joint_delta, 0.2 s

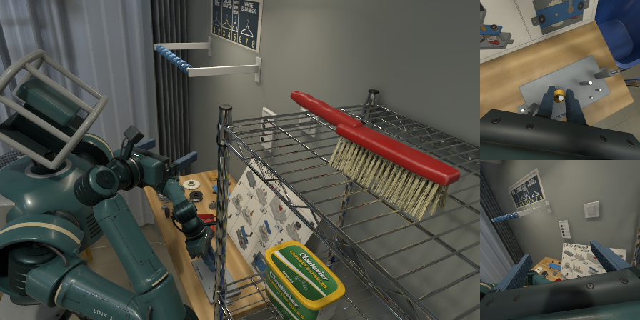R joints 75 31 -9 142 -106 88 41, 325 -84 499, 63 77 -7, 77 -63 0, 110. L joints 55 20 -71 112 -141 92 57, 440 -2 47, 40 -17 -90, -37 -93 1, 21. Torso joints 402. Base. Camera 332 -787 850, 19 86 -47, 98 -19 5

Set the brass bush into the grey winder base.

R500500500500500500500500 L483504485488480477498479 B500500500
